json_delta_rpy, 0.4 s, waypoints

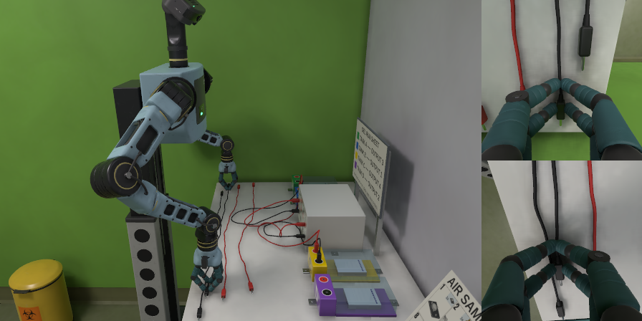R 159 -310 16, 0 0 -100, 100 -10 0, 0, tips 19 -11 129, 19 -2 129, -19 7 130, -19 -15 130. L 153 429 16, 0 0 -100, -100 0 0, 0, tips 19 5 132, 19 -9 132, -19 -12 130, -19 10 131. Base. Camera 323 -1250 763, -6 94 -34, 100 5 -2

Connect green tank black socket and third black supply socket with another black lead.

{"right": {"position": {"x": 2.1, "y": 2.6, "z": 16.4}, "rotation": {"roll": 0.1, "pitch": -0.4, "yaw": 0.1}, "thumb": {"thumb_x": -0.1, "thumb_y": 28.9, "thumb_z": -18.4}, "index": {"index_x": 0.0, "index_y": -36.5, "index_z": -37.6}, "middle": {"middle_x": 0.0, "middle_y": -41.4, "middle_z": -38.3}, "ring": {"ring_x": 0.0, "ring_y": 43.4, "ring_z": -33.6}}, "left": {"position": {"x": 0.0, "y": -3.2, "z": 15.4}, "rotation": {"roll": 0.2, "pitch": 0.2, "yaw": 0.0}, "thumb": {"thumb_x": 0.0, "thumb_y": -33.3, "thumb_z": -25.4}, "index": {"index_x": 0.0, "index_y": 45.8, "index_z": -41.7}, "middle": {"middle_x": 0.0, "middle_y": 44.2, "middle_z": -36.9}, "ring": {"ring_x": 0.0, "ring_y": -44.7, "ring_z": -38.9}}}
